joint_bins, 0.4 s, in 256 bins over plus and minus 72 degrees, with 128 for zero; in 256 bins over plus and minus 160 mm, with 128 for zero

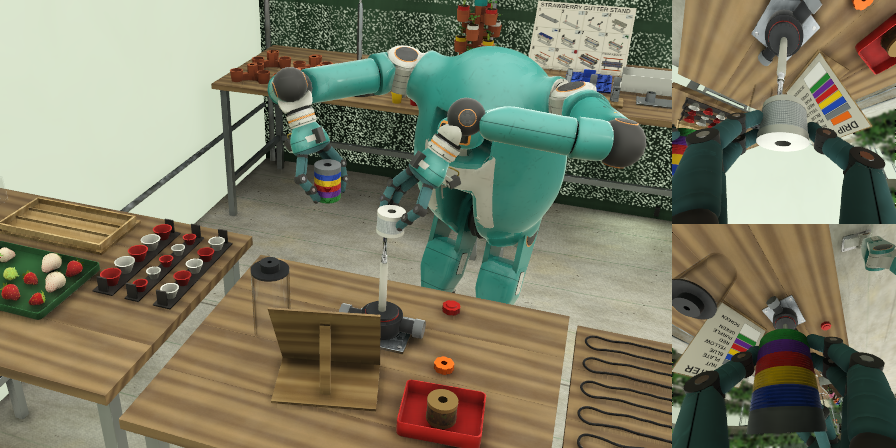R joints 89 47 -47 76 98 -88 -124, 567 -81 280, 7 46 -88, -99 14 0, 46, tips 0 -32 145, 12 32 147, -12 32 147. L joints 95 61 -64 101 -98 66 121, 580 102 287, 49 -32 -81, 54 84 -1, 45, tips 0 32 145, 12 -30 147, -12 -32 147. Torso joints 473. Base. Camera 1661 782 975, -69 -53 -49, -61 79 1

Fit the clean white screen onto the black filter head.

128 128 128 128 128 128 128 64 128 128 128 128 128 128 128 128 128 129 124 127 125 127 128 128 62 128 128 128 128 128 128 128 128 128 128 128 128 128
